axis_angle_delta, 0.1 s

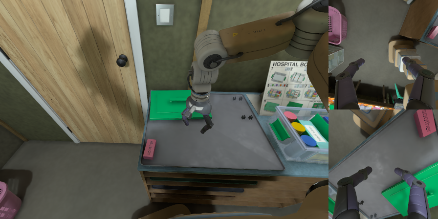R 373 -246 156, -10 -1 -100, 83 55 -9, 53, tips 0 -35 146, 0 35 146. L 368 350 384, 0 0 -100, 0 -100 0, 91, tips 0 54 146, 0 -53 147. Base. Head -18 46. Camera 96 -25 600, 66 -22 -72, -31 -95 0

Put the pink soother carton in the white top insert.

right position: 0.2 4.6 -1.9; rotation: 0.15 -0.19 0.97 7.2; gripper: 5.4; thumb: 0.0 0.0 0.0; index: 0.0 0.0 0.0
left position: 0.0 0.0 0.0; gripper: 9.2; thumb: 0.0 0.1 0.0; index: 0.0 0.0 0.0
base: 0.0 0.0 0.0
head: 0.0 0.1
